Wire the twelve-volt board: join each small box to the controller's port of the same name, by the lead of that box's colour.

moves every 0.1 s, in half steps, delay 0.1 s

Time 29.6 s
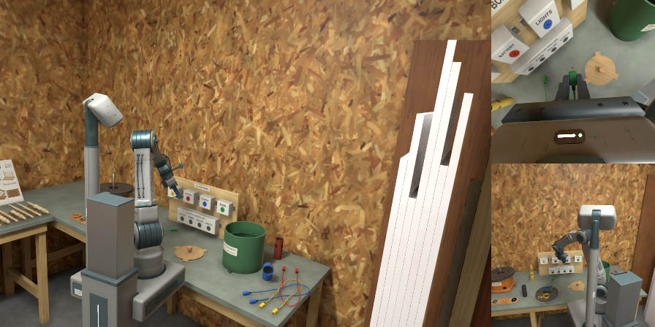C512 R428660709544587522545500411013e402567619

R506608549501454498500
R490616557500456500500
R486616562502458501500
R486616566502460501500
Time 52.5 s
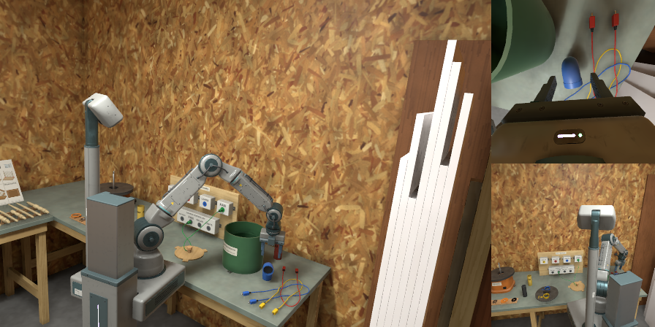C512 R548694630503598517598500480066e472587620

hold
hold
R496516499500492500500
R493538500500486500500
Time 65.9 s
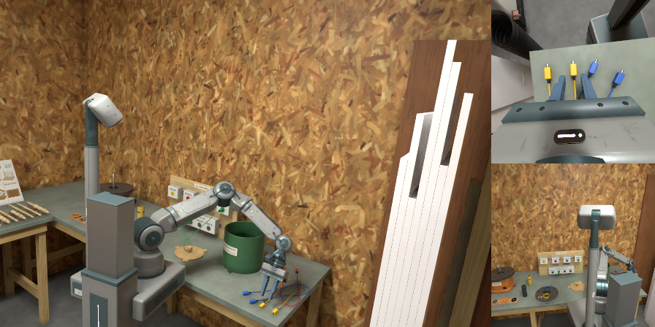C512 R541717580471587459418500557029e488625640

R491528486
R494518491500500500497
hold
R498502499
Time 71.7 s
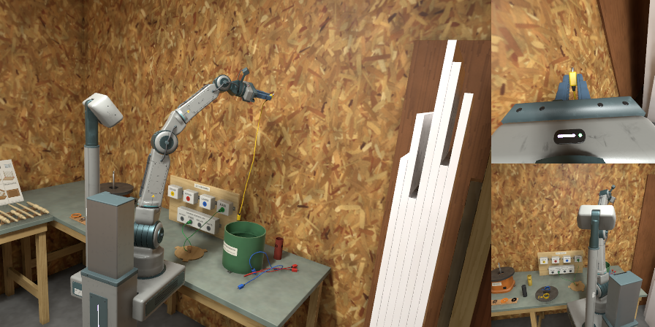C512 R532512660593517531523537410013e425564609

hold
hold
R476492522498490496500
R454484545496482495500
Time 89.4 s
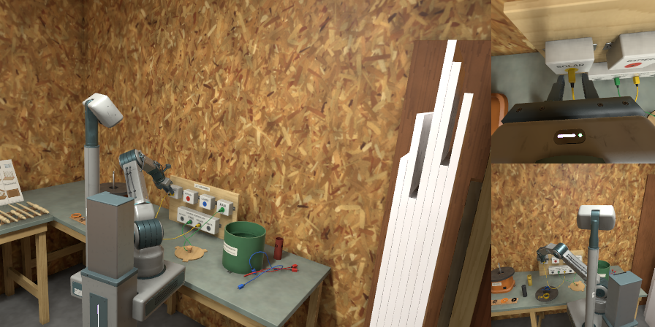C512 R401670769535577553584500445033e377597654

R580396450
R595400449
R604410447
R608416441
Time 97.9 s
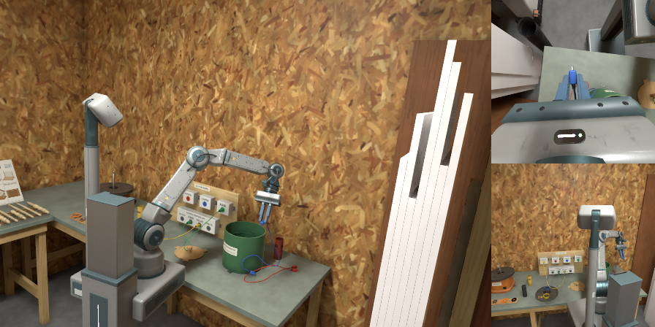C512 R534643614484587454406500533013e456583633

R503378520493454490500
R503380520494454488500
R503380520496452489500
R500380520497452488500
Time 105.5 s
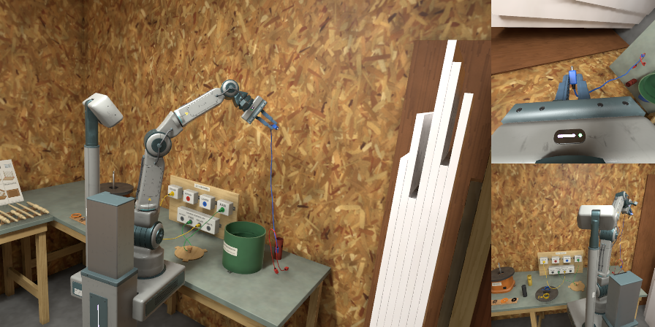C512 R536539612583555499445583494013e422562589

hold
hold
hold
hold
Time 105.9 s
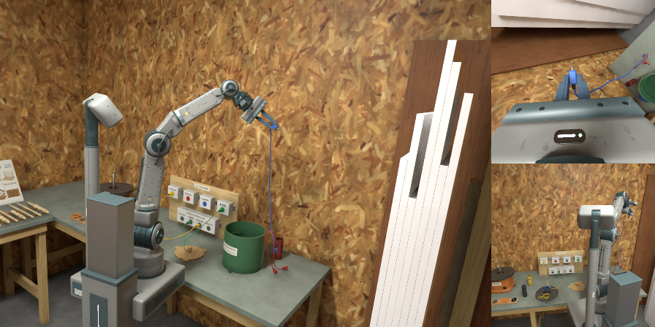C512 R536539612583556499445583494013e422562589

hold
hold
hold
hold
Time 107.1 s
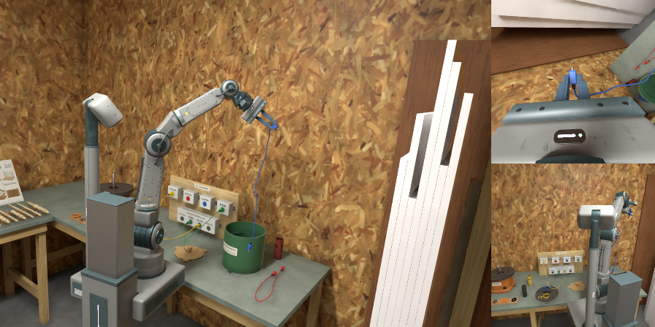C512 R536539612583556499444583494013e422562589

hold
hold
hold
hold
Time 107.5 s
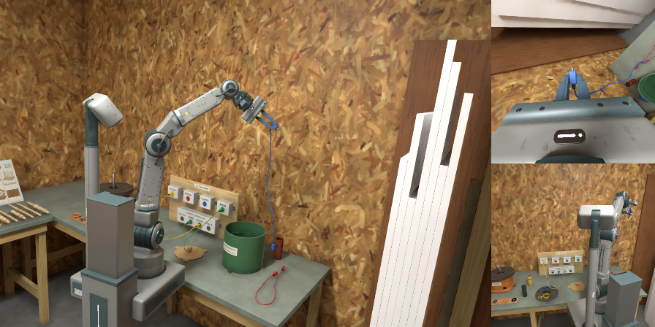C512 R536539612583556499444583494013e422562589

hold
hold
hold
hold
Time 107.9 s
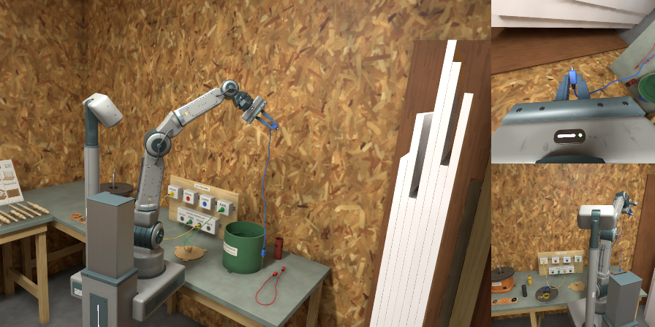C512 R536539612583556499444583494013e422562589

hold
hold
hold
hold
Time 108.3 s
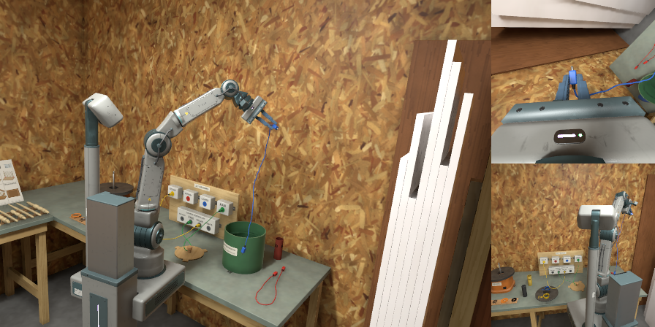C512 R536539612583556499444583494013e422562589

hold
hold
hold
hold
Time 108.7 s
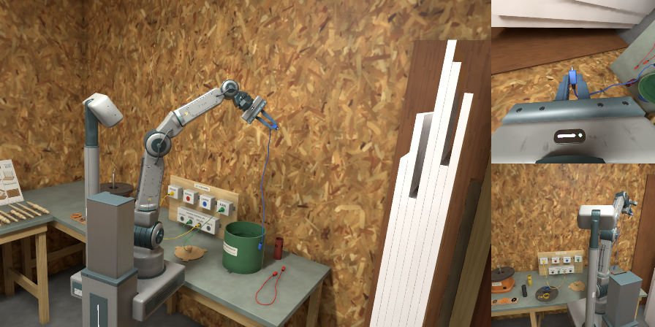C512 R536539612583556499444583494013e422562589

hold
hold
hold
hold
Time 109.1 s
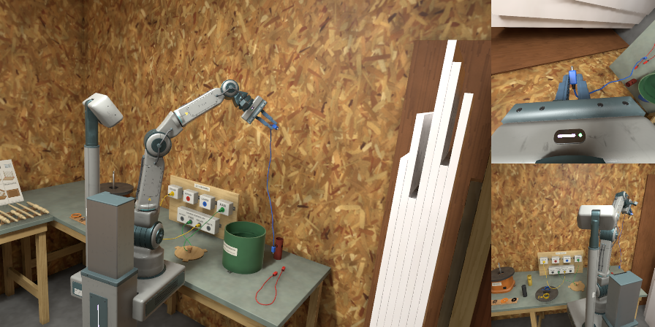C512 R536539612583556499444583494013e422562589

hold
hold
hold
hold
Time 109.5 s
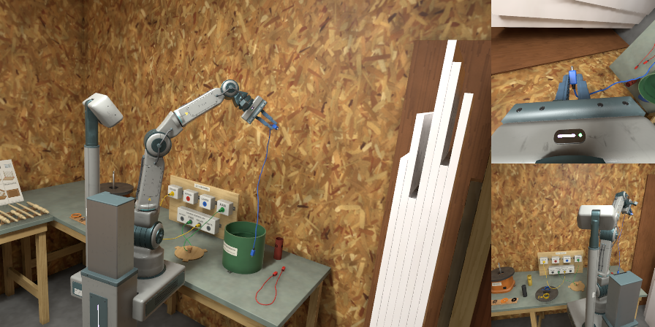C512 R536539612583556499444583494013e422562589

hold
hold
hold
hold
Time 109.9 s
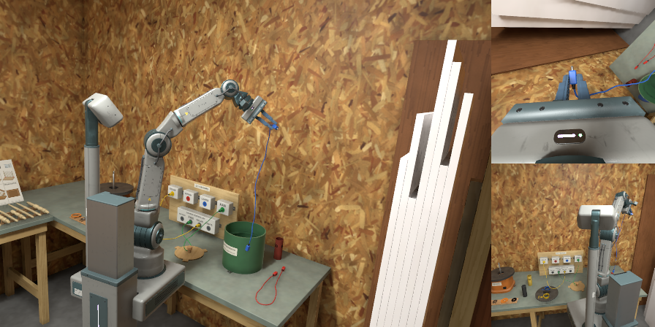C512 R536539612583556499444583494013e422562589

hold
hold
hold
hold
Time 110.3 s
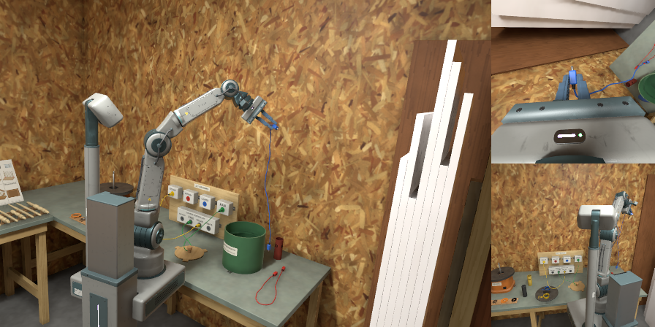C512 R536539612583556499444583494013e422562589

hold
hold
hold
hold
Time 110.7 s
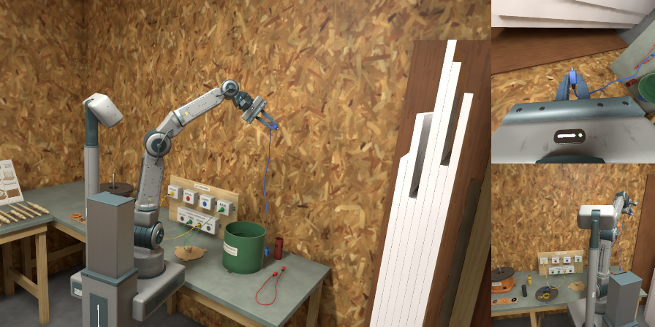C512 R536539612583556499444583494013e422562589

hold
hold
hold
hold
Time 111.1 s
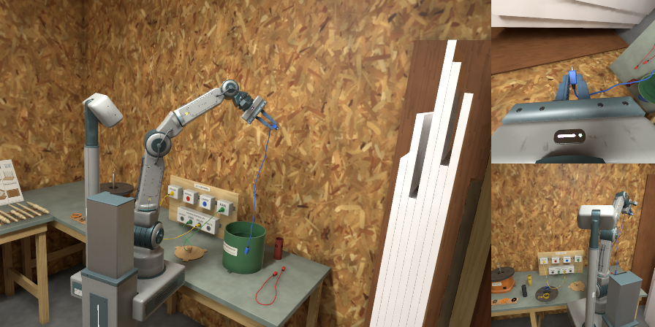C512 R536539612583556499444583494013e422562589

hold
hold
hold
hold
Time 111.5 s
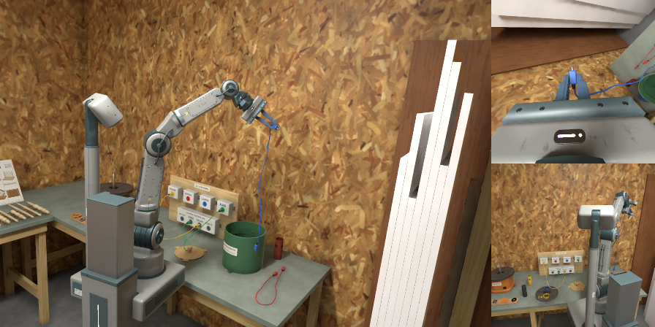C512 R536539612583556499444583494013e422562589

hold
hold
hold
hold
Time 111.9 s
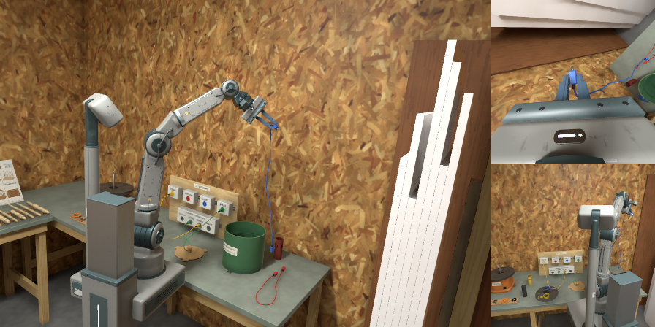C512 R536539612583556499444583494013e422562589

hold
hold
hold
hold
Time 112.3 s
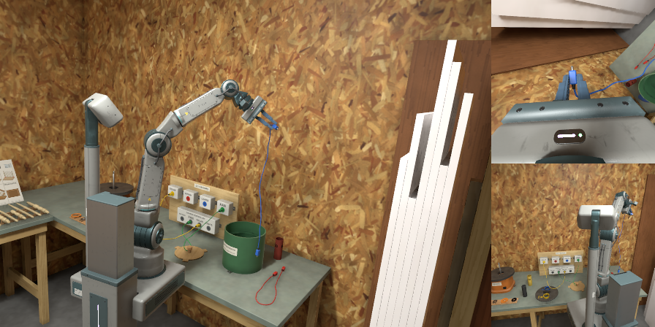C512 R536539612583556499444583494013e422562589

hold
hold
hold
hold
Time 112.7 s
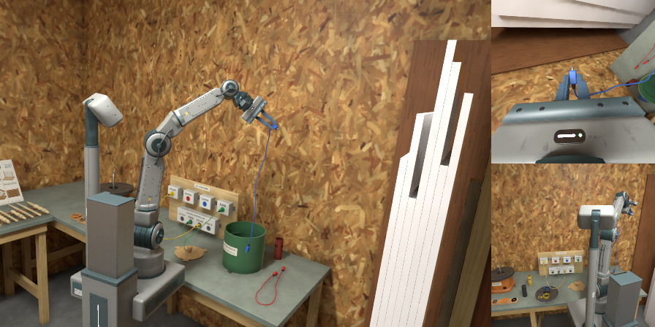C512 R536539612583556499444583494013e422562589

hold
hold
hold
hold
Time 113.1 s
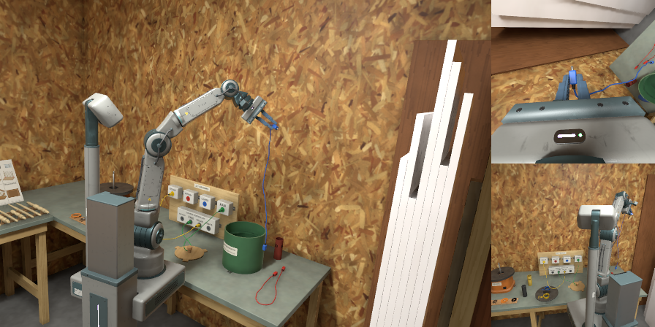C512 R536539612583556499444583494013e422562589

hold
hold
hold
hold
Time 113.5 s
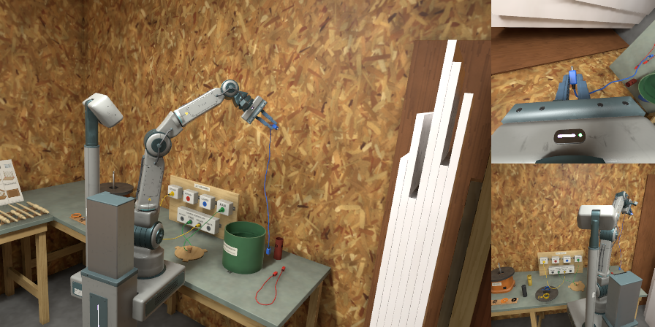C512 R536539612583556499444583494013e422562589

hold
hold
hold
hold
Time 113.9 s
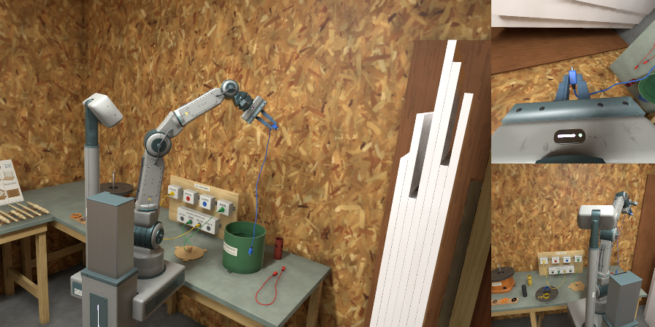C512 R536539612583556499444583494013e422562589

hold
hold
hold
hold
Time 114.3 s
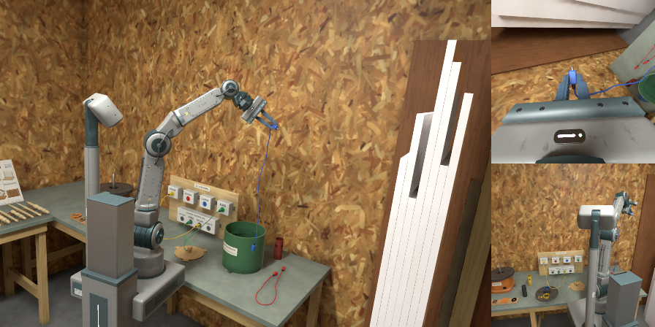C512 R536539612583556499444583494013e422562589

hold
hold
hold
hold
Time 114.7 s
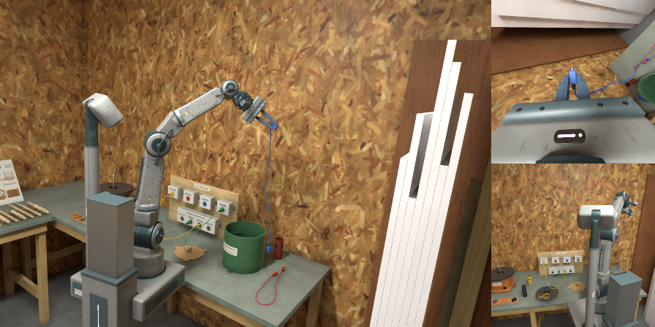C512 R536539612583556499444583494013e422562589

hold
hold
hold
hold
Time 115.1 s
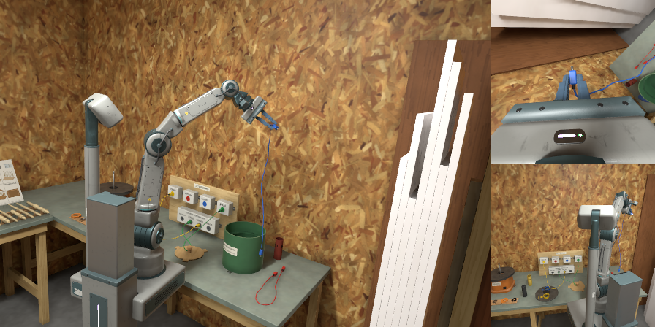C512 R536539612583556499444583494013e422562589

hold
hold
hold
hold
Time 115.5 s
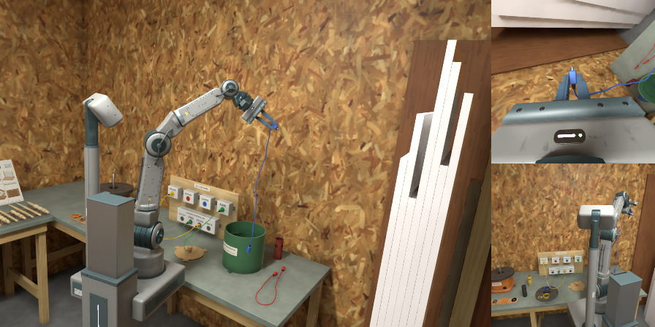C512 R536539612583556499444583494013e422562589

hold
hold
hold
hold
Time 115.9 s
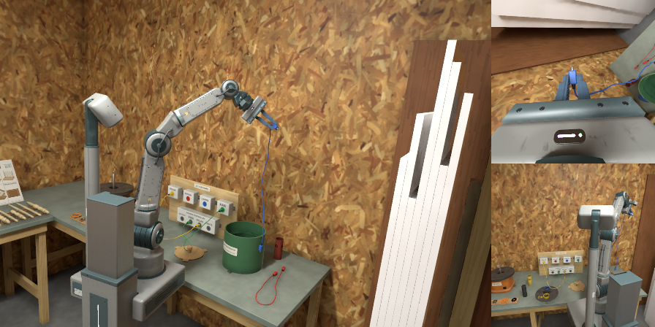C512 R536539612583556499444583494013e422562589

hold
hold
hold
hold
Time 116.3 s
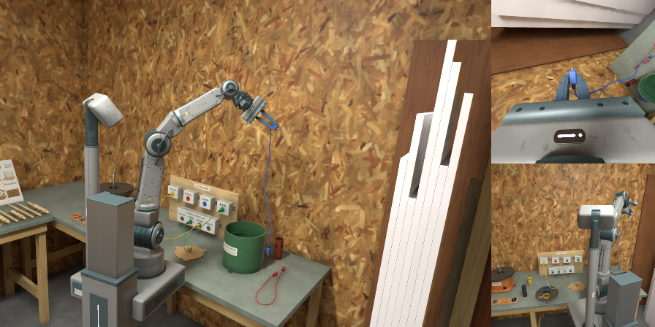C512 R536539612583556499444583494013e422562589

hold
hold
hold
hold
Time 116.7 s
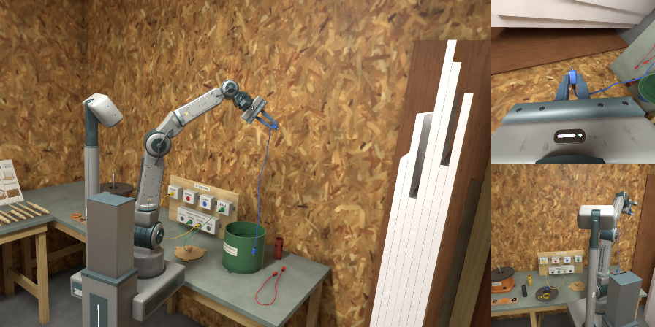C512 R536539612583556499444583494013e422562589

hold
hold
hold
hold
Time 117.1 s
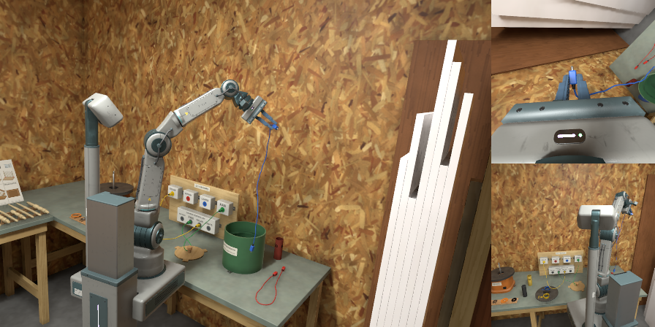C512 R536539612583556499444583494013e422562589

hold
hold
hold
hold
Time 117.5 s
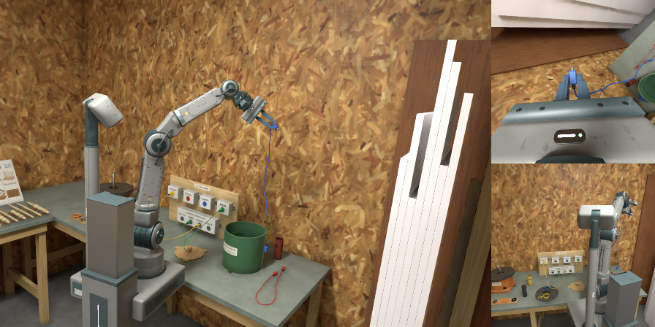C512 R536539612583556499444583494013e422562589

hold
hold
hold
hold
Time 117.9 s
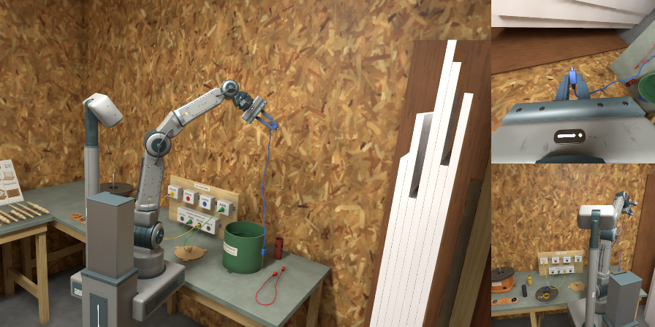C512 R536539612583556499444583494013e422562589

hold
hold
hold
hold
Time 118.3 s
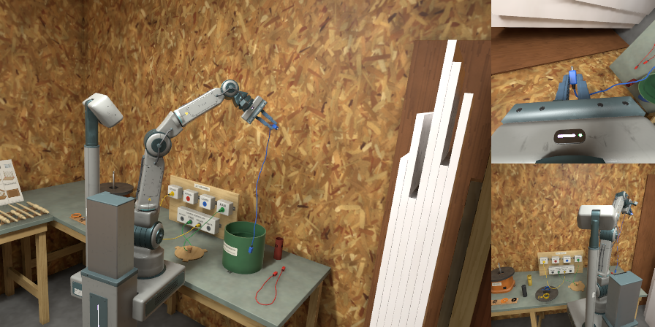C512 R536539612583556499444583494013e422562589

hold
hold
R480512507500500503500
R455526517498500509500
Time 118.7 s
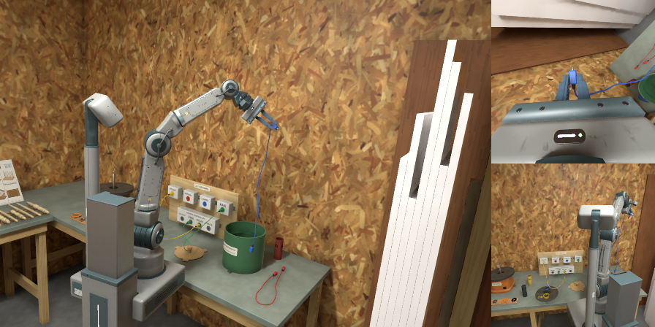C512 R536539612583556499444583494013e422562589

R428538526495498521500e490502450
R415548534489494534500
R406558543484486545500
R401564543482480551500
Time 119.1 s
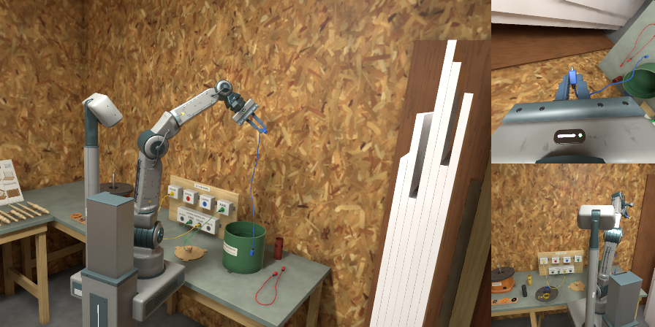C512 R524546616576565498435575490013e420562581

R398566547483476550500
R400570551483472547500
R402576555481468543500
R406580557481464539500
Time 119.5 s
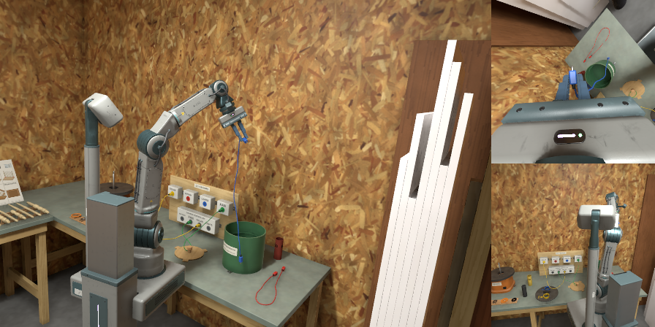C512 R504559625551586498418549471013e420562581

R413586560485460531500
R422590562487458525500
R428592564490456517500e507504470
R433594567492456514500e510504473
